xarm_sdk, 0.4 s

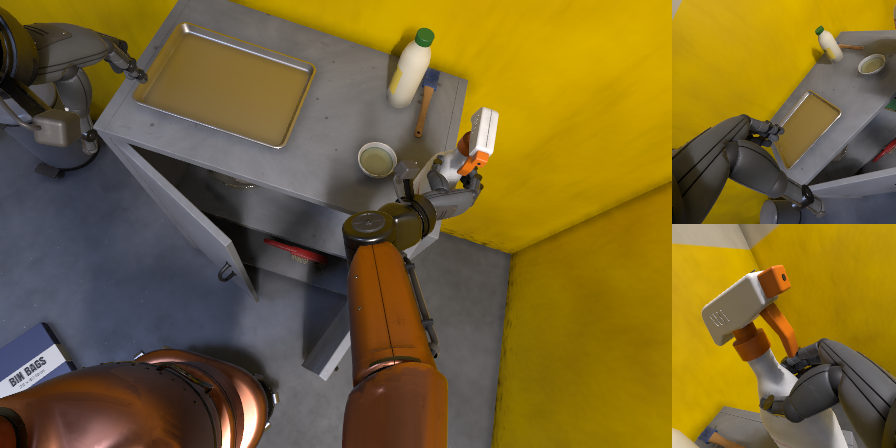R 636 -409 1104, 96 2 -26, 2 -100 0, 32, tips 12 17 104, 17 60 105, 3 63 105, -11 65 102. L 476 10 1232, 0 0 -100, -100 0 0, 81, tips 13 10 103, 18 -89 104, 3 -89 105, -11 -90 102. Camera 291 -247 1572, 37 -2 -93, 28 -95 13
right.set_servo_cartesian([636.4, -409.1, 1104.5, 179.3, -74.7, 2.0])
right.set_gripper_position(336)
right.move_thumb(11.8, 16.6, 104.4)
right.move_index(16.8, 59.5, 105.2)
right.move_middle(2.6, 62.6, 105.3)
right.move_ring(-10.7, 64.9, 102.1)
left.set_servo_cartesian([476.3, 9.6, 1231.6, 179.9, -0.1, -90.1])
left.set_gripper_position(850)
left.move_thumb(12.6, 10.3, 103.3)
left.move_index(17.8, -89.0, 104.3)
left.move_middle(3.4, -89.5, 105.3)
left.move_ring(-10.6, -90.1, 102.1)

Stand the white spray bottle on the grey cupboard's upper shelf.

right.set_servo_cartesian([547.1, -365.7, 1089.4, 179.6, -74.7, 1.7])
right.set_gripper_position(182)
right.move_thumb(17.0, 50.6, 91.3)
right.move_index(16.8, 39.8, 99.1)
right.move_middle(3.5, 49.7, 101.3)
right.move_ring(-10.5, 61.1, 101.6)
left.set_servo_cartesian([475.3, 10.3, 1231.7, 180.0, -0.1, -90.1])
